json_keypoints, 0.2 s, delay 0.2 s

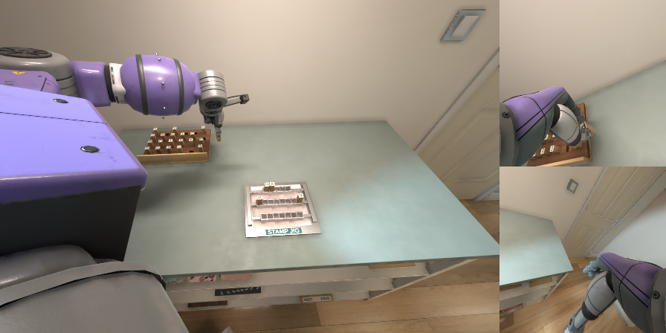R 440 -261 317, 0 0 -100, 100 0 0, 96, tips 15 -12 123, 21 106 124, 4 106 125, -13 107 122. L 442 526 114, 0 1 -100, -43 -90 -1, 2, tips 15 -34 124, 16 -59 125, 7 -45 63, -10 -43 55. Base. Head 46 47. Camera 144 57 525, 47 49 -74, 72 -69 0
{"right": {"points": [440.4, -261.1, 436.6, 382.4, -261.0, 316.6, 498.4, -261.0, 316.6], "thumb": [15.0, -12.0, 123.1], "index": [21.1, 105.6, 124.2], "middle": [4.0, 106.3, 125.3], "ring": [-12.5, 106.7, 121.6]}, "left": {"points": [442.6, 524.8, 234.2, 437.4, 515.6, 114.2, 447.0, 535.9, 114.3], "thumb": [15.2, -34.3, 124.2], "index": [15.7, -58.7, 125.4], "middle": [6.8, -44.9, 62.8], "ring": [-10.0, -42.9, 55.4]}, "base": [0.0, 0.0, 0.000], "head": [0.804, 0.828]}

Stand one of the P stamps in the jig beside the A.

{"right": {"points": [440.5, -261.0, 436.6, 382.5, -260.9, 316.6, 498.5, -261.0, 316.6]}, "left": {"points": [445.2, 473.6, 234.5, 436.2, 468.8, 114.5, 454.0, 477.9, 114.5], "thumb": [16.1, -42.8, 121.4], "index": [17.0, -49.9, 122.6], "middle": [6.8, -44.4, 63.0], "ring": [-9.9, -42.6, 55.7]}, "head": [0.802, 0.828]}
